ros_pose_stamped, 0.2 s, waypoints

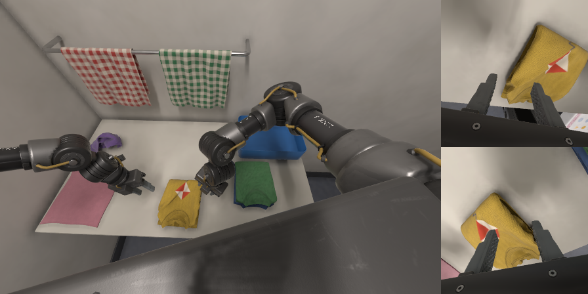R 357 -23 119, 16 22 -96, -72 -64 -26, 51. L 411 217 121, -10 -29 -95, -11 -95 30, 51. Base. Head -15 56. Camera 119 -18 759, 54 -14 -83, -26 -97 0
right_pose: {position: {x: 0.3574, y: -0.0226, z: 0.1193}, orientation: {x: -0.905, y: 0.404, z: -0.027, w: 0.134}}
right_gripper: {position: 0.0505}
left_pose: {position: {x: 0.4110, y: 0.2168, z: 0.1208}, orientation: {x: 0.986, y: -0.063, z: -0.040, w: 0.149}}
left_gripper: {position: 0.0507}
base: {forward: 0.0000, left: 0.0000, turn_left: 0.000}
head: {pan: -0.261, tilt: 0.977}

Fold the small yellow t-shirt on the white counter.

right_pose: {position: {x: 0.3700, y: -0.0135, z: 0.1186}, orientation: {x: -0.880, y: 0.458, z: -0.005, w: 0.123}}
left_pose: {position: {x: 0.4111, y: 0.2167, z: 0.1212}, orientation: {x: 0.986, y: -0.063, z: -0.039, w: 0.149}}
head: {pan: -0.260, tilt: 0.976}
